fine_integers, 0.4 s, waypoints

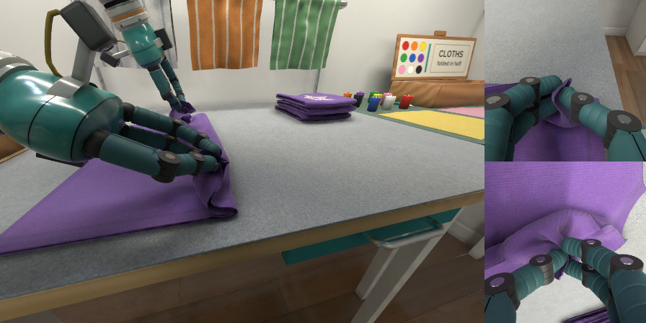R 628 13 850, 25 -31 -92, 96 -1 26, 0, tips 0 -8 145, 12 4 147, -12 5 146. L 358 -28 828, 0 -88 -48, -100 0 -1, 0, tips 0 2 145, 12 -12 147, -12 -13 146. Base. Head -15 28. Camera 181 -24 919, 85 -23 -47, -26 -97 0
62771,1340,85025,19791,18873,-470,0,0,-763,14460,1151,448,14654,-1152,450,14582,35766,-2763,82839,15643,-15684,9393,0,0,175,14483,1152,-1213,14676,-1151,-1276,14598,0,0,0,-2634,4894

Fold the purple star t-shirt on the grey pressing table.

62862,-2457,87680,19959,19309,-687,0,0,1836,12870,1151,-1715,13439,-1152,-1587,13498,35790,-4725,83897,16368,-16341,8644,20,0,-2450,12701,1152,1116,13525,-1152,880,13596,-7,-1,1,-2628,4891
